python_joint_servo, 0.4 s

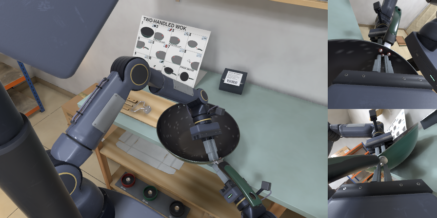R joints 66 69 35 116 61 49 37, 423 -128 55, 48 87 10, 76 -36 -54, 7. L joints -15 67 1 68 33 78 77, 445 -102 68, -58 -62 -54, -82 46 35, 9. Torso joints 528. Base. Camera -70 -199 746, 64 38 -67, 51 -86 0
right.servo_j([1.152, 1.205, 0.607, 2.033, 1.065, 0.848, 0.646])
right.gripper.move(0.007)
left.servo_j([-0.262, 1.178, 0.012, 1.193, 0.569, 1.364, 1.347])
left.gripper.move(0.009)
torso.move(0.528)
base.move(0.000, 0.000, 0.000)

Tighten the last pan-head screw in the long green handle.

right.servo_j([1.143, 1.210, 0.616, 2.033, 1.077, 0.840, 0.643])
right.gripper.move(0.004)
left.servo_j([-0.268, 1.180, 0.015, 1.203, 0.573, 1.348, 1.348])
left.gripper.move(0.004)
